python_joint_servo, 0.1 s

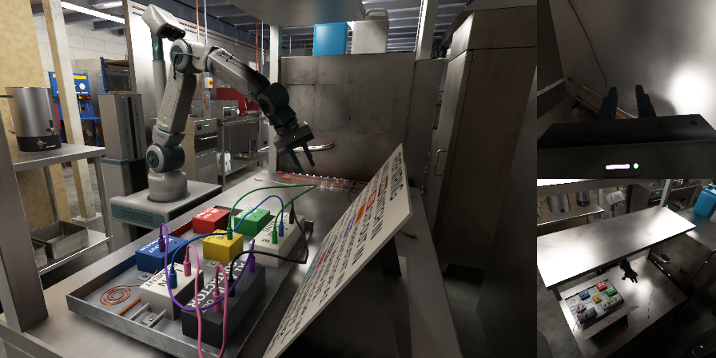R joints 8 19 -2 99 33 49 34, 619 -3 155, 35 35 -87, -79 -38 -47, 28. Torso joints 438. Base. Camera 865 -839 356, -39 88 -28, 91 41 1
arm.servo_j([0.143, 0.328, -0.028, 1.720, 0.572, 0.856, 0.588])
arm.gripper.move(0.028)
torso.move(0.438)
base.move(0.000, 0.000, 0.000)

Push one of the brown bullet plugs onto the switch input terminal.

arm.servo_j([0.102, 0.392, 0.006, 1.677, 0.646, 0.868, 0.691])
